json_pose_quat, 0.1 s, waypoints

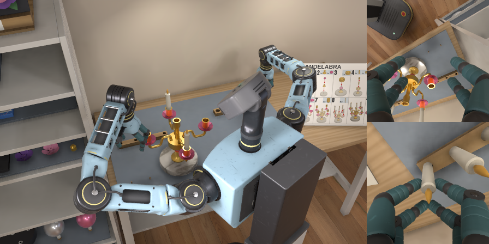R 482 -625 103, 7 -10 -99, 80 60 0, 15, tips 19 -15 131, 19 16 131, -19 7 128, -19 -7 127. L 383 219 360, 6 -9 -99, 81 58 0, 65, tips 18 40 131, 19 -41 131, -19 -40 131, -19 40 131. Base. Camera -432 656 1285, 57 -47 -68, -65 -76 -3
{"right": {"position": [0.482, -0.625, 0.103], "rotation": [0.054, 0.446, 0.893, -0.027], "gripper": 0.015, "thumb": [0.019, -0.015, 0.131], "index": [0.019, 0.016, 0.131], "middle": [-0.019, 0.007, 0.128], "ring": [-0.019, -0.007, 0.127]}, "left": {"position": [0.383, 0.219, 0.360], "rotation": [0.046, 0.456, 0.888, -0.026], "gripper": 0.065, "thumb": [0.018, 0.040, 0.131], "index": [0.019, -0.041, 0.131], "middle": [-0.019, -0.040, 0.131], "ring": [-0.019, 0.040, 0.131]}, "base": [0.000, 0.000, 0.000]}

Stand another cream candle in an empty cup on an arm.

{"right": {"rotation": [0.054, 0.441, 0.895, -0.027], "gripper": 0.000, "thumb": [0.019, -0.003, 0.126], "index": [0.019, -0.002, 0.123], "middle": [-0.019, -0.003, 0.123], "ring": [-0.019, 0.003, 0.123]}, "left": {"position": [0.383, 0.220, 0.360], "thumb": [0.019, 0.041, 0.131]}, "base": [0.000, 0.001, 0.001]}
